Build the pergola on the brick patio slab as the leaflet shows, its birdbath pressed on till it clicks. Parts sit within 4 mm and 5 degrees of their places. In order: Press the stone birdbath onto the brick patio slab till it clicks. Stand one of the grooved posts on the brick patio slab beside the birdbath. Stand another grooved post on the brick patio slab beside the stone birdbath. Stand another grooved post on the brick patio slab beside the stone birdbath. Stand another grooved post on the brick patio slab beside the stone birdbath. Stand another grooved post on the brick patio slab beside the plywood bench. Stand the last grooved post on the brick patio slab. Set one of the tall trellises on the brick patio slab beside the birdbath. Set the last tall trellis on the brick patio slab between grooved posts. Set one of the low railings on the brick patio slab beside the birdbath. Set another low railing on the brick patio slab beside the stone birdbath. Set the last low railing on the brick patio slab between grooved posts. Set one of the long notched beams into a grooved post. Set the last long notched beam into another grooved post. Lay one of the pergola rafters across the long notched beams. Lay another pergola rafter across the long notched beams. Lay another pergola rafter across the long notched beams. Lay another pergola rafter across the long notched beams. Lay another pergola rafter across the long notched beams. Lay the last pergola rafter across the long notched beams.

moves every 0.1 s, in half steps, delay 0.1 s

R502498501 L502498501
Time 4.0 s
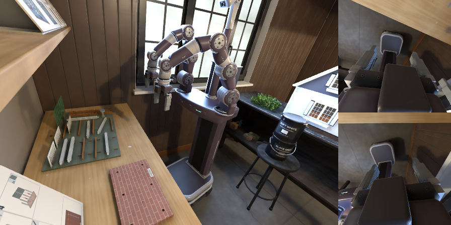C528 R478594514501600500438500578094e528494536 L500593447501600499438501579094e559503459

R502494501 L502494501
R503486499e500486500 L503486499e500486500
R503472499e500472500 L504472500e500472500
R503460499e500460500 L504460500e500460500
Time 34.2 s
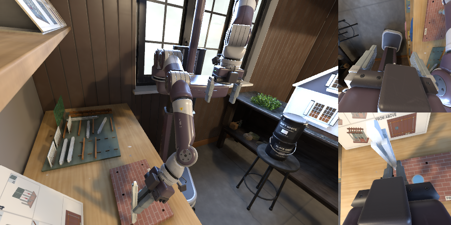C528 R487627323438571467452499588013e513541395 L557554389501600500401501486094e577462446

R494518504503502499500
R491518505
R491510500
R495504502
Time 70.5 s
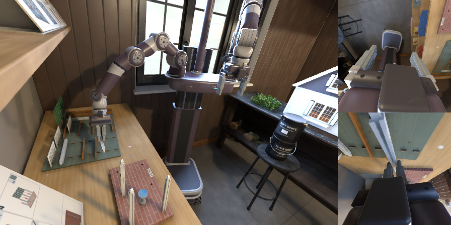C528 R429633408513592462579514560013e459530459 L576554414501600500401501486094e596463471

R580456465537456529500
R581460463535456529500
R582470461531456532500
R583478455526456539500
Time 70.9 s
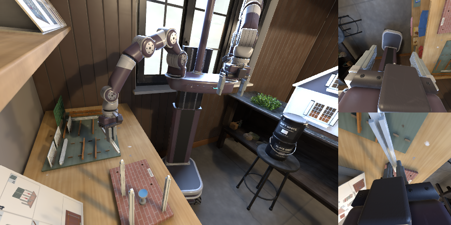C528 R447624399498600491550509586013e476514442 L576554414501600500401501486094e596463471

R582488452521458541500
R583492450518458542500
R583494450515456543500
R584496449513456543500
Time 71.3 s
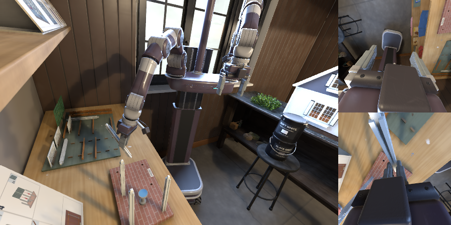C528 R464623389470595500518506598013e496515433 L576554414501600500401501486094e596463471

R583500446507456545500
R583506444501456545500
R583510444497456545500
R583512444492458545500
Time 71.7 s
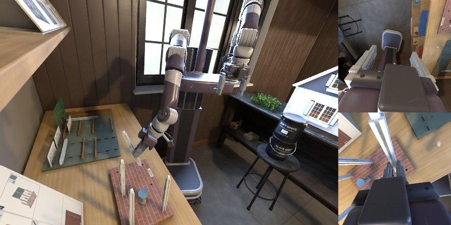C528 R481624377443581489485503599013e515525430 L576554414501600500401501486094e596463472

R583512446491458542500
R577510448492460540500
R562508458494468532500
R543506474494476522500
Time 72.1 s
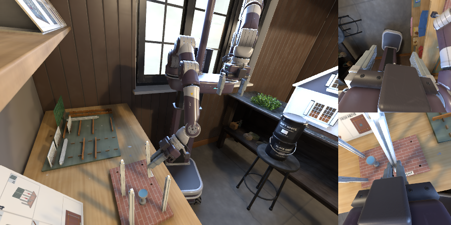C528 R496627367429562468458500591013e529539430 L577554414501600500401501486094e596463472

R521502488497486512500
R505500498
hold
hold
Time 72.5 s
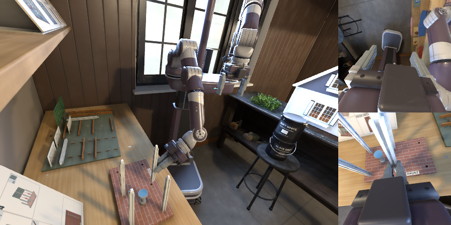C528 R499627365428558462453499588013e531541431 L576554414501600500401501486094e596463472

R499510502
R498520499501500498500
R495518497
R491508496500500500500
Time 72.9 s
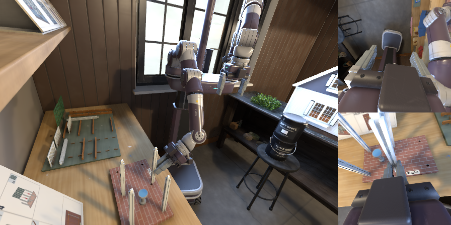C528 R499630364428558463453498588013e531544431 L576554414501600500401501486094e596463472

R491504500
R495504502
R499512502
R500520504
